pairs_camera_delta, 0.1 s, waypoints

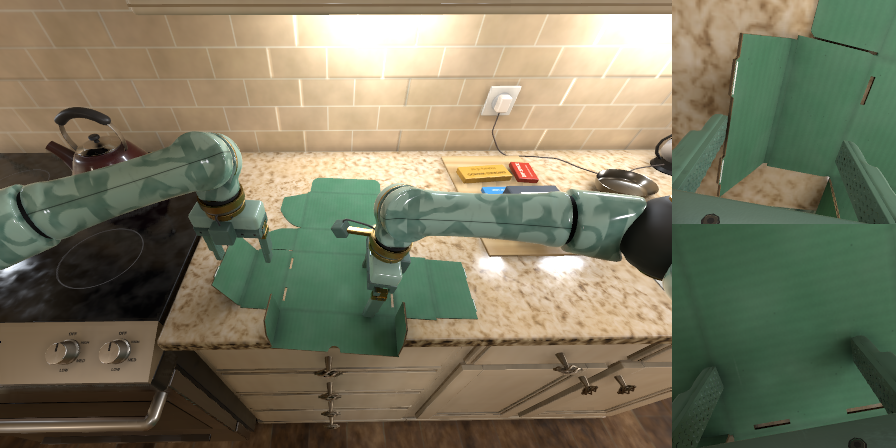R 65 124 570, -17 68 71, 6 -72 70, 100. L -177 57 550, 1 70 71, 100 4 -5, 85. Base. Head 0 46. Camera 511, 0 -70 -72

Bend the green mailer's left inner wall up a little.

R: position x=+0 y=+5 z=+6 rotation rx=+0.3 ry=+0.5 rz=+0.9 grip=+1 | L: position x=+3 y=-1 z=-1 rotation rx=-0.6 ry=+2.9 rz=-2.8 grip=-4 | base forward=+0 left=+0 turn_left=+0.0 | head pan=+0.4 tilt=+0.1
